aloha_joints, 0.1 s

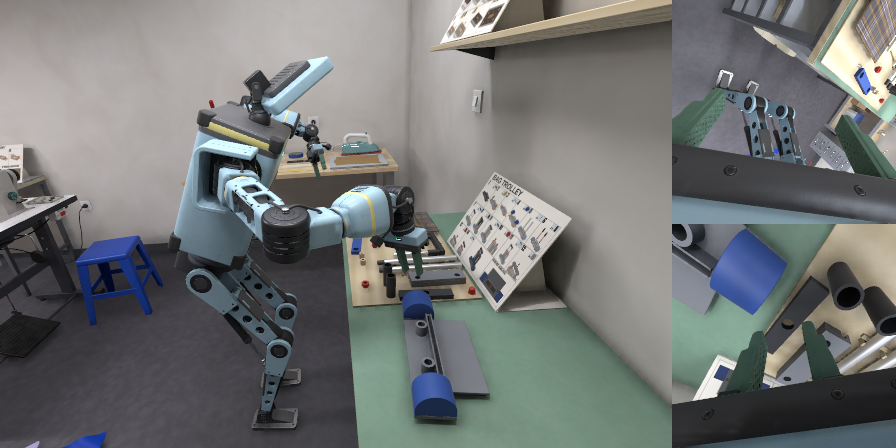R joints 100 63 -79 104 74 -80 -2, 529 -363 897, 22 -1 -98, -67 73 -16, 36. L joints 70 122 -70 117 -37 58 -4, 276 481 957, 20 -55 -81, 29 -76 58, 110. Torso joints 418. Base. Camera 333 -1171 1403, 0 91 -40, 100 -3 -7
[1.217, 2.124, -1.225, 2.045, -0.644, 1.012, -0.070, 1.00, 1.748, 1.107, -1.379, 1.821, 1.291, -1.397, -0.033, 0.32, 0.418, 0.000, 0.000, 0.000]

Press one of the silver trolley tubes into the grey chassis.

[1.217, 2.124, -1.225, 2.045, -0.643, 1.012, -0.071, 1.00, 1.763, 1.056, -1.384, 1.808, 1.306, -1.429, -0.303, 0.31, 0.418, 0.000, 0.000, 0.000]
